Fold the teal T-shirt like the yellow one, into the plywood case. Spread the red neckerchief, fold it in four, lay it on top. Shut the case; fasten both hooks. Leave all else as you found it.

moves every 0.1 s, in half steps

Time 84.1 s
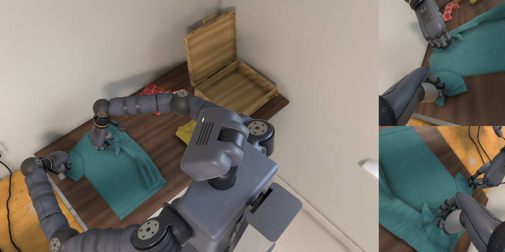C555 R422803442519592533443538427020t515530624i521564626m504566626r487563622l472568610e501741450 L382808412500600499465499406000t512454624i522449626m503447627r487453622l472451609e412759324

R496498495497500505500t500495500i500504499
R497498498497500505500t500501500i500499500m500499500
R497498498497500505500
R497498498i500499500
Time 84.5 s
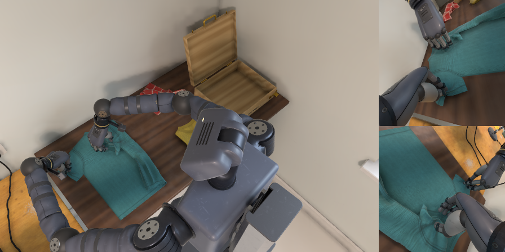C555 R421803441516594530442534426027t515526624i521568626m504568625r487568622l472570609e502742451 L382808412500600499465499406000t512454624i522449626m503447627r487453622l472451609e412759324

R498498499497500500500
hold
hold
R501482496494500508500
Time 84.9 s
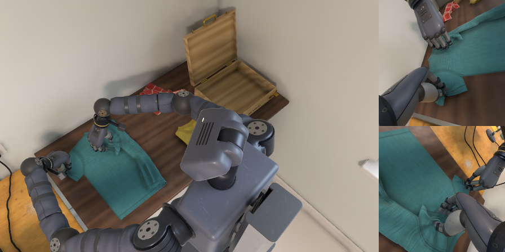C555 R420803441516594529441533426026t515526624i521567625m504567625r487568622l472570609e502742451 L382808412500600499465499406000t512454624i522449626m503447627r487453622l472451609e412759324

R502464490488502514500
R509460487486502512500
R516464484488502511500e532494532
R526468477489504509500
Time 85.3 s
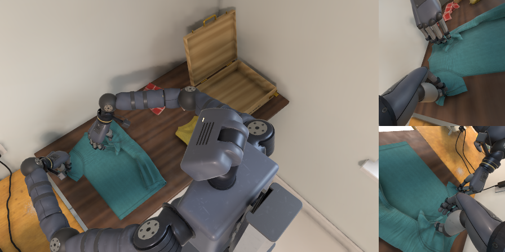C555 R422795438507598521438520424026t515526624i521567625m504567625r487568622l472570609e509741457 L382808412500600499465499406000t512454624i522449626m503447627r487453622l472451609e412759324

R537472467488506506500
R550476457488508506500
R560480449491508506500
R564484447492508504500
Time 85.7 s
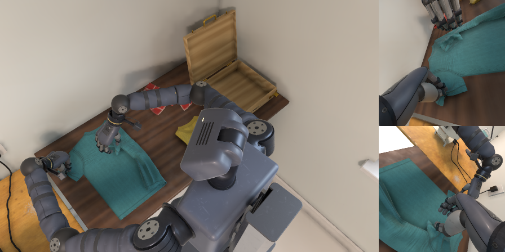C555 R432790429502599513433511427026t515526624i521567625m504567625r487568622l472570609e520743465 L382808412500600499465499406000t512454624i522449626m503447627r487453622l472451609e412759324

R563488444491508503500
R562494446492508501500
R560500449493508503500e540508516
R558504452493510503500
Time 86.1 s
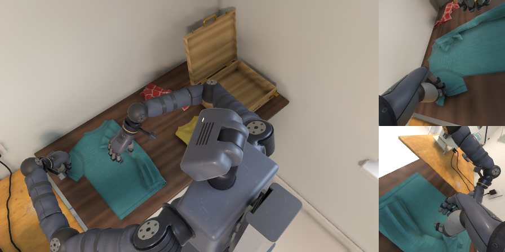C555 R446788417500600507428505431026t515526624i521567625m504567625r487568622l472570609e531746469 L382808412500600499465499406000t512454624i522449626m503447627r487453622l472451609e412759324

R556506454493510503500
R552508456494508501500
R549510458493508500500
R546512462496508499500
